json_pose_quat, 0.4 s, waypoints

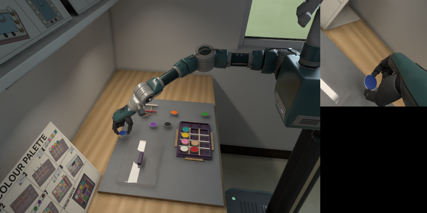R 745 25 66, 1 0 -100, 97 25 1, 18, tips 15 24 124, 15 69 125, 6 45 63, -10 42 56, -22 42 51. Base. Camera 475 836 798, 10 -81 -57, -99 -13 1
{"arm": {"position": [0.745, 0.025, 0.066], "rotation": [0.001, 0.612, 0.791, 0.002], "gripper": 0.018, "thumb": [0.015, 0.024, 0.124], "index": [0.015, 0.069, 0.125], "middle": [0.006, 0.045, 0.063], "ring": [-0.010, 0.042, 0.056], "little": [-0.022, 0.042, 0.051]}, "base": [0.000, 0.000, 0.000]}

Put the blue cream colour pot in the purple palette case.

{"arm": {"position": [0.627, 0.008, 0.110], "rotation": [0.002, 0.745, 0.667, 0.003], "gripper": 0.003, "thumb": [0.016, 0.041, 0.120], "index": [0.017, 0.052, 0.120], "middle": [0.006, 0.045, 0.062], "ring": [-0.010, 0.042, 0.057], "little": [-0.021, 0.041, 0.051]}}
